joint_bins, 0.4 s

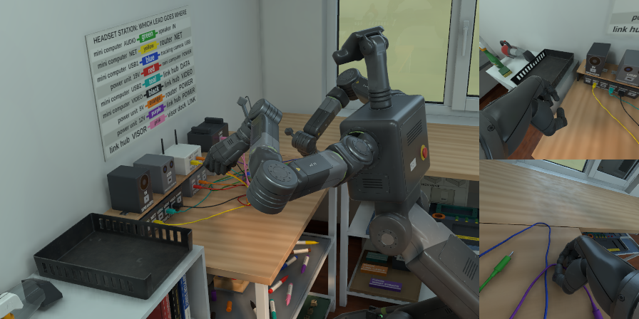R joints 105 42 -128 115 -114 98 14, 434 -320 -4, 32 -13 -94, -35 -94 1, 0, tips 18 38 106, 19 52 108, 6 45 65, -10 42 58, -21 41 52. L joints 139 81 -102 140 -108 100 -61, 400 335 268, 35 -22 -91, -53 -85 0, 7, tips 17 -31 107, 18 -62 108, 6 -43 74, -10 -40 66, -22 -39 60. Torso joints 190. Base. Camera -467 1540 907, 51 -77 -38, -84 -53 -6

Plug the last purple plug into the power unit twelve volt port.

128 128 128 128 128 128 128 21 127 122 129 127 136 129 128 128 132 128 126 132 128 127 132 128 128 128 128 128 128 128 17 128 128 128 128 128 128 128 128 128 128 128 128 128 128 128 128 128 128 128
